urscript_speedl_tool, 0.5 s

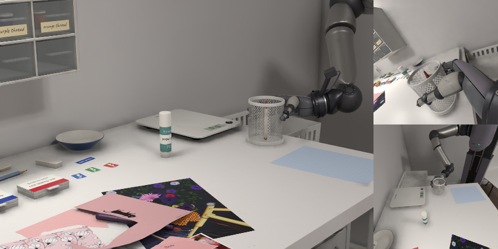R 180 355 1377, -71 21 -67, -69 0 73, 81, tips 13 -8 104, 18 85 105, 3 85 105, -10 85 102. Camera 418, 0 26 96, 100 1 0

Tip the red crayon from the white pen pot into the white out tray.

speedl(in_tool([0.000, 0.000, 0.000, 0.00, 0.00, 0.00]), a=5)
rq_move(55)
set_thumb([0.000, 0.027, 0.003])
set_index([0.000, -0.008, 0.002])
set_middle([0.000, -0.005, 0.000])
set_ring([0.000, -0.009, 0.000])
